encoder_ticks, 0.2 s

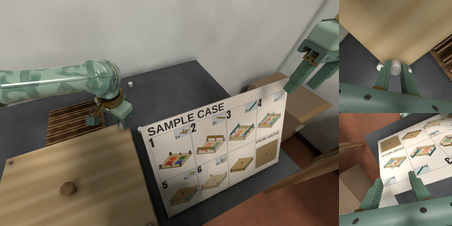R joints 148 60 -120 117 154 -113 75, 402 -291 307, -1 -1 -100, -24 97 0, 52. L joints 91 41 -94 111 112 -101 70, 449 168 85, 0 1 -100, 53 85 1, 20. Torso joints 288. Base. Head 0 52. Camera 159 0 517, 62 0 -79, 0 -100 0
3733,2730,685,3385,3796,759,2905,52,3085,2520,980,3315,3322,897,2844,20,288,0,0,2048,2047,2639

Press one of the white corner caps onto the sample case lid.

3732,2727,685,3379,3797,758,2902,52,3066,2518,979,3305,3301,911,2833,0,287,0,0,2048,2047,2639
